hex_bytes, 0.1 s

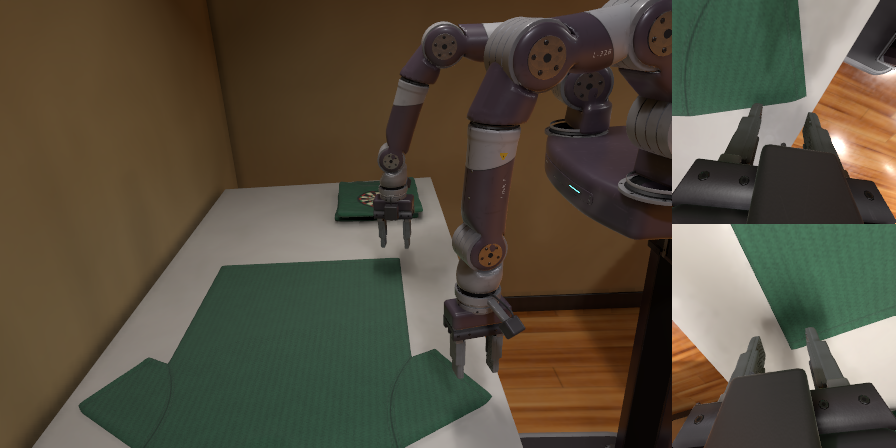R 104 574 1172, 0 100 -1, -96 1 27, 49. L 186 575 686, 0 100 0, 99 0 15, 49. Base. Camera 657, -3 40 92, 100 8 0

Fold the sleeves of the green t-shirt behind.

7A283B84D80A7E677185282F7F38687EA7FF87E853800800800
